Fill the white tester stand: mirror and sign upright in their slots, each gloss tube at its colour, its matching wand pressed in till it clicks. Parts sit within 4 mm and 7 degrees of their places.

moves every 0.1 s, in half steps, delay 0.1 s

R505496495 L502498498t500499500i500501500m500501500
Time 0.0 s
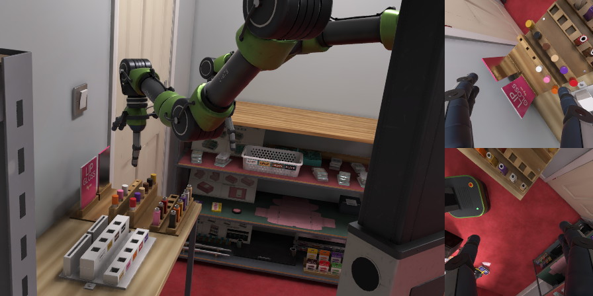C518 R513623642500600500443501582126t500425646i512574647m488574647e560530601 L442622608473588539550548428126t500575645i512426647m488426647e498576528

R507500493496498503500 L500498486502490502500t500491500i500509500m500509500
R511502490493498505500 L493500467507476503500t500488500i500512500m500512500
R516508486488494512500 L488504435512456502500t500489500i500511500m500511500
R519512479480492517500 L484506403516438502500t500489500i500511500m500511500
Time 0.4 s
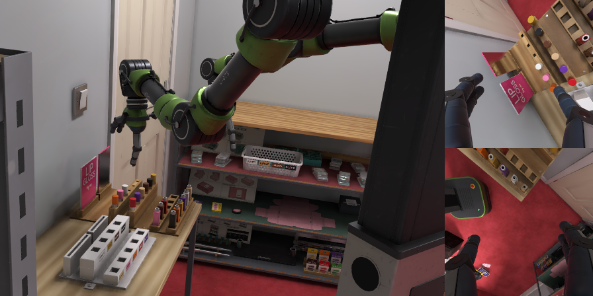C518 R514624642499600497442502582126t500425646i512574647m488574647e560532601 L441623605468587539556550434113t500566646i512436647m488436647e498578526

R523518474475490522500 L481506382516426500500t500489500i500511500m500511500
R526524470473490522500 L481506371516422498500t500489500i500511500m500511500
R529530465471490522500 L481506369513424494500t500489500i500511500m500511500
R529530465471490524500 L481506369513426492500t500489500i500511500m500511500
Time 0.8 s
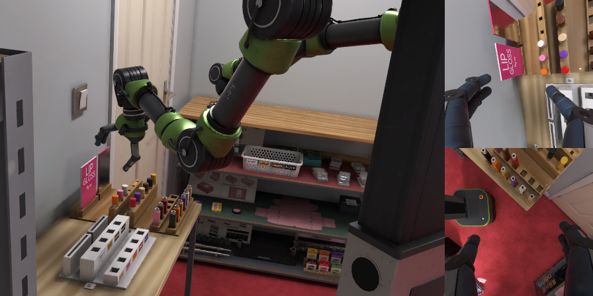C518 R516627638486597482437505577126t500425646i512574647m488574647e564532604 L437624583453583529578555470088t500553646i512448647m488448647e504589511

R528528470474490526500 L479504372513426492500t500489500i500511500m500511500
R522522472476490528500 L479502370511426490500t500489500i500512500m500512500
R526524468476490530500 L481502369511428490500t500489500i500512500m500512500
R525524466478492529500 L481500369511428490500t500488500i500512500m500512500
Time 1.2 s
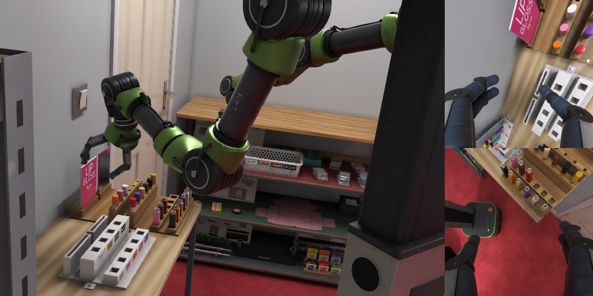C518 R519633632473589464431508572126t500425646i512574647m488574647e569539606 L433625560448585513585550513062t500540646i512461647m488461647e509595498

R528524468478494531500 L483500369513428490500t500488500i500512500m500512500
R527524466478494531500 L485498369513426490500t500487500i500513500m500513500
R529524463478494531500 L487498369513426490500t500487500i500513500m500513500
R527522466480494531500 L487496369515424490500t500495499i500503499m500503499
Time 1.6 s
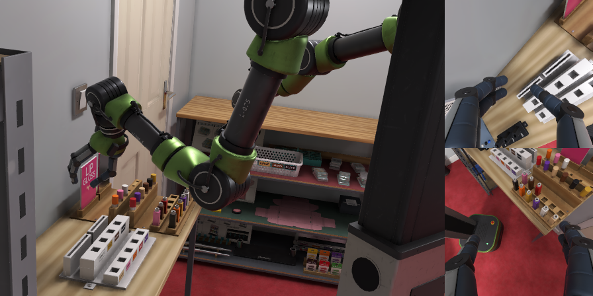C518 R523637627458577451427503568126t500425646i512574647m488574647e574544608 L429625536452588497573542554033t500526646i512475647m488475647e513598488

R529522465483496533500 L489496368515424492500t500488496i500509497m500509497
R531522463483496535500 L491494368517422491500t500497499i500503499m500503499
R531518463483498535500 L495494369517420491500t500490497i500508498m500508498
R531518461485498535500 L497494369517418493500t500502502i500501502m500501502
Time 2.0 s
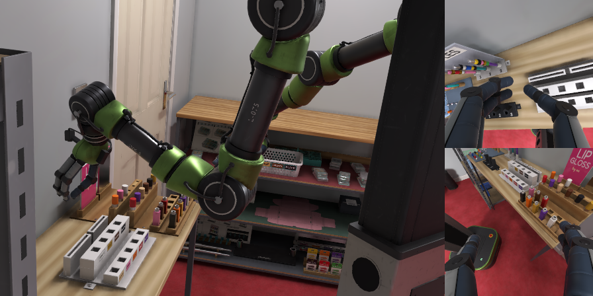C518 R528641621445560442425495566126t500425646i512574647m488574647e580551608 L427624512462591485541531586016t500516644i512483645m488483645e517600481

R531518461487498534500 L499492369519418493500t500497500i500502500m500502500
R533518461487500536500 L499492367519416495500t500493498i500506499m500506499
R533518461487500536500 L499490369522414497500t500503501i500499500m500499500
R533516463489502536500 L499492369522412497500
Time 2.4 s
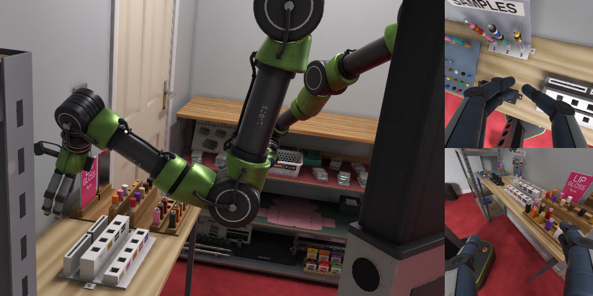C518 R532645614435541437427485566126t500425646i512574647m488574647e586557607 L426623488476595481493518598007t500511643i512487645m488487645e520600476

R531514461491502538500 L499492369524410498500
R531514461493504537500 L499494369524410498500t500503501
R530514459493504537500 L493496370524408500500i500499501m500499501
R531514461493506537500 L487498369526404500500
